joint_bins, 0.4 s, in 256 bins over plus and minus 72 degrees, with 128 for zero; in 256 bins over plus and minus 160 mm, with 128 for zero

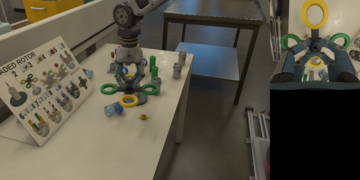R joints 15 29 96 0 55 -33, 842 -152 180, 0 0 -100, 96 30 0, 19, tips 19 -16 146, 18 18 146, -18 4 145, -18 -2 144. Torso joints 385. Base. Camera 595 547 601, 26 -81 -52, -95 -31 0

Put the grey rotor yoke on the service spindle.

142 137 108 128 139 138 7 128 128 128 128 128 128 128 128 128 128 128 128 128 128 128 128
